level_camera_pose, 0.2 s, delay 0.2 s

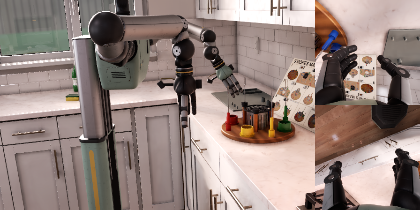R 75 380 1257, 0 100 0, 15 0 99, 126, tips 0 -75 145, 23 74 147, 0 74 147, -23 74 147. L 368 447 1866, 49 86 -11, 6 9 99, 50, tips 0 34 145, 23 -33 147, 0 -33 146, -23 -33 146. Base. Camera 573, -2 26 97, 100 7 0
R519595564500600500515500599126t500500500i500500500m500500500r500500500 L592612717549586489506509599050t500500500i500500500m500500500r500500500 B500500500

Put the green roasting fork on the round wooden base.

done
